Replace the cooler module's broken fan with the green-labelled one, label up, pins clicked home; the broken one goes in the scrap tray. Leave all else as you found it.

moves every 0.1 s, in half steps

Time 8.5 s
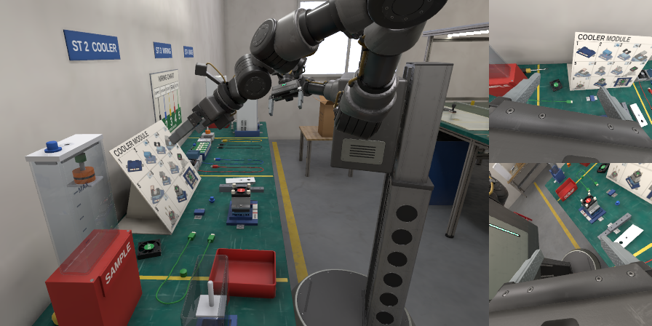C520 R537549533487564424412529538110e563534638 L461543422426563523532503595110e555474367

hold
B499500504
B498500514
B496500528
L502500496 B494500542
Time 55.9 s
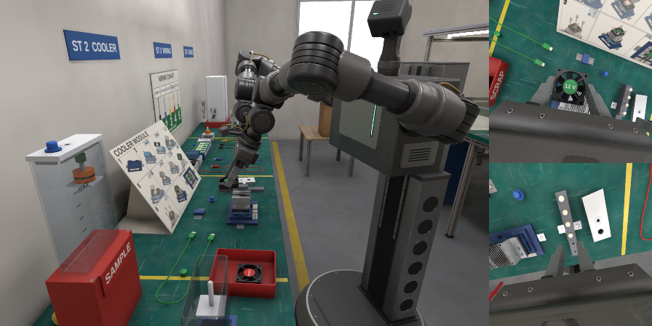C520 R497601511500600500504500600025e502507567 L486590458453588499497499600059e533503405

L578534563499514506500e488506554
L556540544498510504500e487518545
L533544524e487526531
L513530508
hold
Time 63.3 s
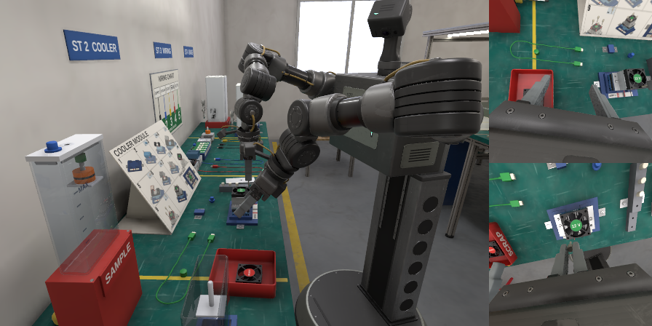C520 R500591461500600501504499600011e508503520 L495590416441579518529500596076e563514352

R499528488
hold
hold
hold
hold
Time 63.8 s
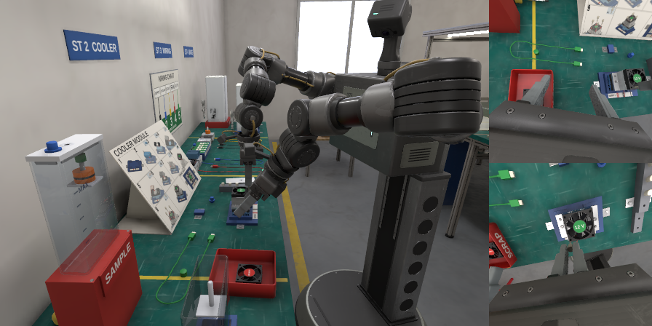C520 R500594461500600500504500600011e507505518 L495589416441579518529500596076e563514352

hold
hold
R499500503
hold
R501500502
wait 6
R502508499
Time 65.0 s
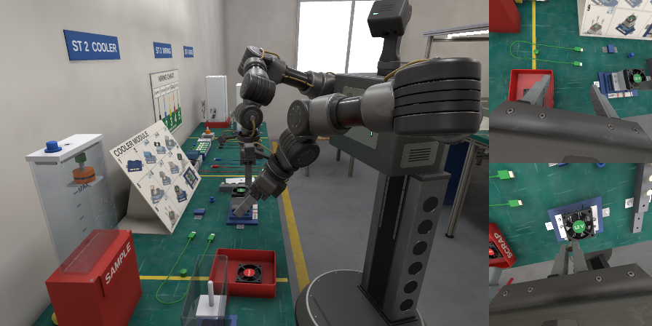C520 R500594461500600500504500600011e507505519 L495589416441579518529500596076e563514352

R502518499
R502528499
R500534500
R500538500
R500538500
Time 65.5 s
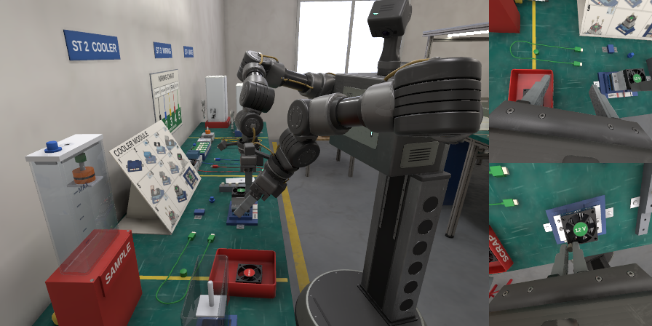C520 R500600461500600500504500600011e506510518 L495589416441579518529501596076e563514352

R500528500
hold
hold
R500508500
R500502500500500500514
R500500500
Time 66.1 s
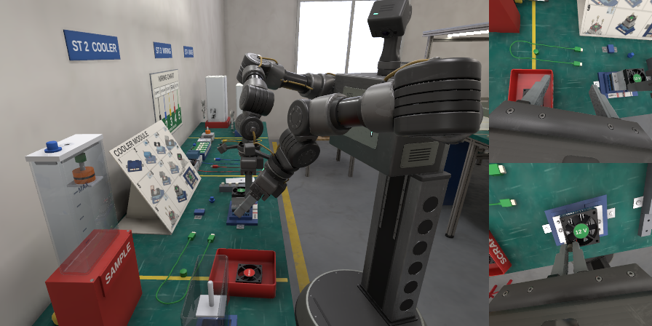C520 R500602461500600500504500600011e506511518 L495589416441579518529500596076e563514352

hold
hold
R501496502
R501484502
R499472506
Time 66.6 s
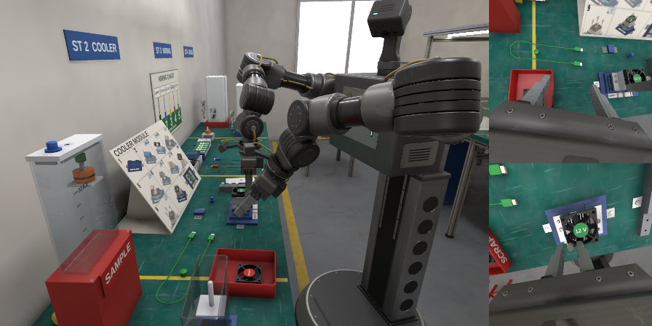C520 R500601461500600500504500600025e506510518 L495589416441579518529500596076e563514352

R493466529e498470530
R488468558e491468559
R481482587e482478584
R478498604e479492598
R475510610e481500604
